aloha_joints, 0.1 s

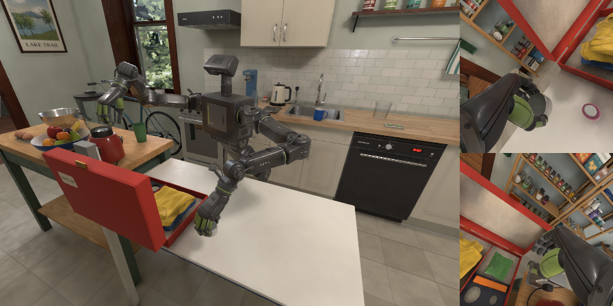R joints 99 19 -60 73 64 -89 33, 608 -65 1198, 9 4 -100, 96 27 9, 21, tips 15 29 124, 21 65 125, 4 65 125, -12 66 121, -28 68 109. L joints 71 75 -77 95 72 -49 21, 524 421 906, 1 0 -100, -100 7 -1, 48, tips 15 -14 124, 21 -77 125, 4 -77 126, -13 -71 122, -28 -73 109. Torso joints 399. Base. Camera 857 850 1469, -64 -62 -45, -70 71 1
[1.244, 1.314, -1.348, 1.666, 1.252, -0.863, 0.373, 0.50, 0.015, -0.014, 0.124, 0.021, -0.077, 0.125, 0.004, -0.077, 0.126, -0.013, -0.071, 0.122, -0.028, -0.073, 0.109, 1.736, 0.331, -1.040, 1.270, 1.111, -1.558, 0.571, 0.22, 0.015, 0.029, 0.124, 0.021, 0.065, 0.125, 0.004, 0.065, 0.125, -0.012, 0.066, 0.121, -0.028, 0.068, 0.109, 0.399, 0.000, 0.000, 0.000]

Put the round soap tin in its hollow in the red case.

[1.265, 1.311, -1.332, 1.709, 1.247, -0.909, 0.395, 0.35, 0.016, -0.028, 0.122, 0.021, -0.068, 0.124, 0.004, -0.071, 0.124, -0.013, -0.071, 0.122, -0.028, -0.073, 0.109, 1.736, 0.331, -1.040, 1.269, 1.110, -1.558, 0.571, 0.23, 0.015, 0.029, 0.124, 0.021, 0.065, 0.125, 0.004, 0.066, 0.125, -0.012, 0.067, 0.122, -0.028, 0.069, 0.109, 0.399, 0.000, 0.000, 0.000]
